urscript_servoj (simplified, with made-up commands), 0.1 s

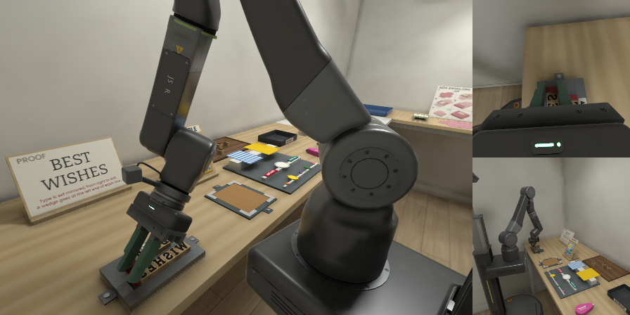R joints -35 44 116 88 36 33, 263 301 50, -12 63 -77, 98 19 0, 23. Torso joints 473. Base. Camera -80 370 380, 71 -60 -37, -64 -77 4
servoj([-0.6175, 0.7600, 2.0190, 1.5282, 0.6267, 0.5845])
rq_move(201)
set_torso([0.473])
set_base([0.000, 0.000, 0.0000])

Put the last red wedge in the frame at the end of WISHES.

servoj([-0.6112, 0.7779, 2.0177, 1.5455, 0.6283, 0.5565])
rq_move(255)
set_base([0.000, 0.000, -0.0003])
